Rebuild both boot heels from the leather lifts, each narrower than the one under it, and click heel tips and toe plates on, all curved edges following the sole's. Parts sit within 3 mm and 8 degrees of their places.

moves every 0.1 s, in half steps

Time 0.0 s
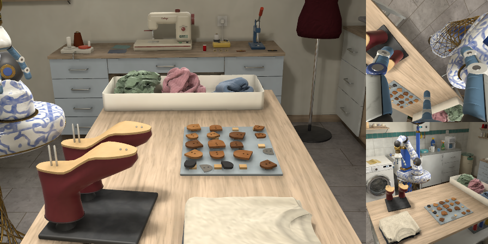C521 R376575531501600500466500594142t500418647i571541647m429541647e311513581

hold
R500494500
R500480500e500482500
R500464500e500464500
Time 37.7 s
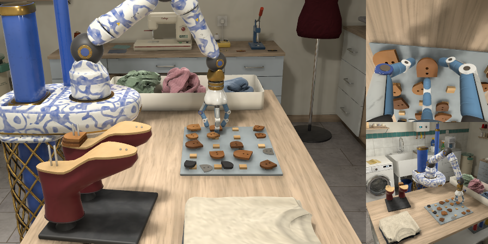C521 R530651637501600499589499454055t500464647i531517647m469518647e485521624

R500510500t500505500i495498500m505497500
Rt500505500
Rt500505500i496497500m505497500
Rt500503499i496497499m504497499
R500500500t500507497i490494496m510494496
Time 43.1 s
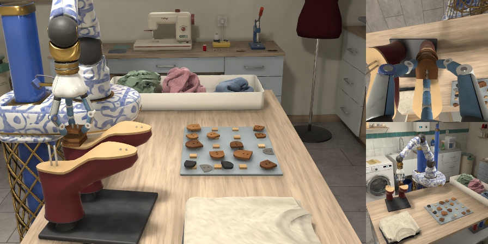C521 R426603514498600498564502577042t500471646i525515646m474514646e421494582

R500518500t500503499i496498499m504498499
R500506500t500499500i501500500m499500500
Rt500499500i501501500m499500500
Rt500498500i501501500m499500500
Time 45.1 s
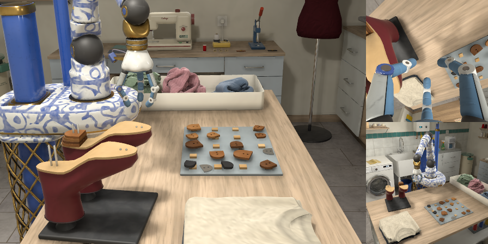C521 R470595545498600498589502545050t500466646i529516646m472517647e428489600

R601542569501530498500
R598546570501530498500
R596548568501530498500
R597548567500530497500
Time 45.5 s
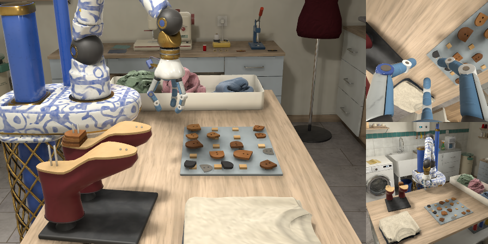C521 R492605560498600499597502524051t500466646i529517646m471517647e438492597

R599548568500530497500e562526482
R599550568502530497500e569532485
R597552567502530497500e576536495
R597552567500530497500e579542505
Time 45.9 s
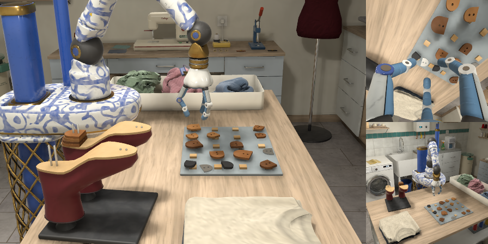C521 R514616575499600500600501501051t500466646i529517646m471517647e454499595

R596554566500530497500
R594558564500530497500
R593562563500530497500
R589566561501530498500
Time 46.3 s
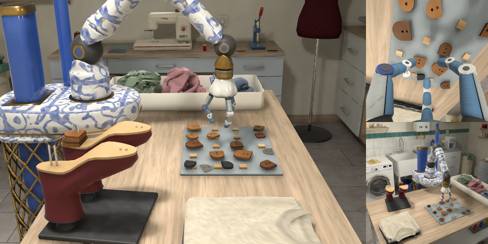C521 R534628589499600500597501478051t500466646i529517646m471517647e473511599

R577568551501526498500
R560568541500518497500
R536554525
R517538511501504496500
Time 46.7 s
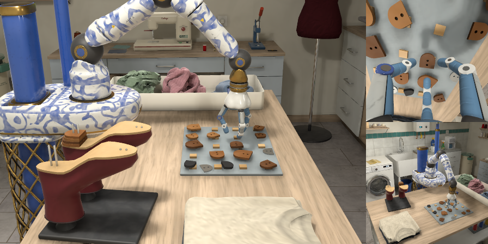C521 R545640597499600500594501467051t500466646i529517646m471517647e485524604

R504520501
hold
hold
hold
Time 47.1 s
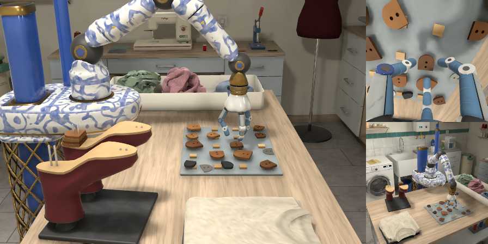C521 R546643597500600501594500466051t500466646i529517646m471517647e486526603

R498508499
R498518496497500500500
R498530496496500499500
R498536496
